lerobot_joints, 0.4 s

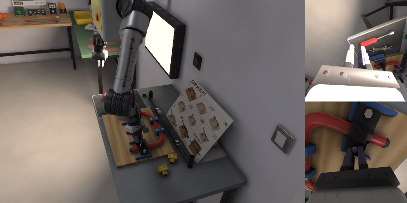R joints -30 40 -50 101 -19 -63 131, 43 -290 52, 15 -26 -95, -87 -50 0, 13. L joints -18 72 -85 130 -15 -59 -28, -38 320 207, 0 0 -100, 83 -56 0, 14. Torso joints 706. Base. Camera -266 -1189 993, 31 75 -58, 94 -35 6
{"right_j1.pos": -30.0, "right_j2.pos": 39.9, "right_j3.pos": -50.3, "right_j4.pos": 100.5, "right_j5.pos": -18.7, "right_j6.pos": -62.5, "right_j7.pos": 131.3, "right_grip.pos": 14, "left_j1.pos": -17.5, "left_j2.pos": 71.9, "left_j3.pos": -84.8, "left_j4.pos": 130.4, "left_j5.pos": -14.5, "left_j6.pos": -59.1, "left_j7.pos": -27.9, "left_grip.pos": 15, "t1.pos": 705.9, "forward.pos": 0.0, "left.pos": 0.0, "turn_left.pos": 0.0}

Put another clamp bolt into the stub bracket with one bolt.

{"right_j1.pos": -30.0, "right_j2.pos": 39.9, "right_j3.pos": -50.3, "right_j4.pos": 100.5, "right_j5.pos": -18.7, "right_j6.pos": -62.5, "right_j7.pos": 131.3, "right_grip.pos": 30, "left_j1.pos": -17.5, "left_j2.pos": 71.9, "left_j3.pos": -84.8, "left_j4.pos": 130.4, "left_j5.pos": -14.5, "left_j6.pos": -59.1, "left_j7.pos": -27.9, "left_grip.pos": 15, "t1.pos": 705.9, "forward.pos": 0.0, "left.pos": -0.1, "turn_left.pos": 0.0}
